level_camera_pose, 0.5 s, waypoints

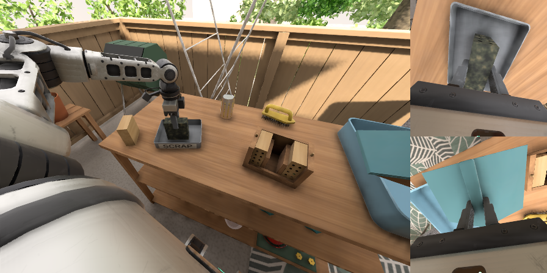R 482 195 157, 0 100 0, -87 0 49, 20. L -123 373 452, 0 100 0, -1 0 100, 40. Base. Head 33 45. Camera 465, 0 71 70, 100 0 0
R621549289500600500413500549020 L469593363500600500499500600040 B500500500 E500500

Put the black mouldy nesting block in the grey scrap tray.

R621548289500600500413500549000 L469592363500600500499500600058 E499500
